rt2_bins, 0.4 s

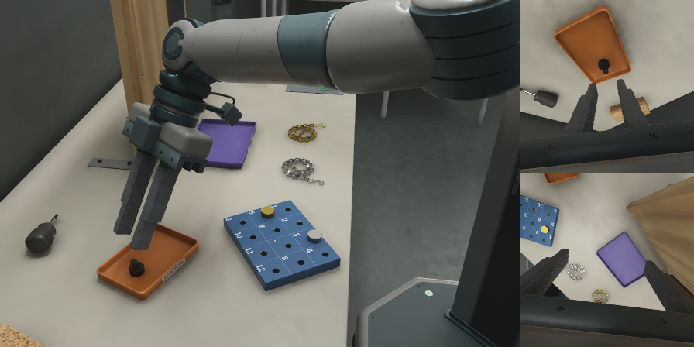R 491 -351 219, 0 0 -100, 0 -100 0, 128. L 710 -177 76, 50 6 -87, -11 99 1, 34. Camera 892 385 535, -48 -69 -54, -81 58 -1

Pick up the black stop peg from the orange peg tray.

0 128 128 128 128 128 128 0 128 128 125 128 128 128 196
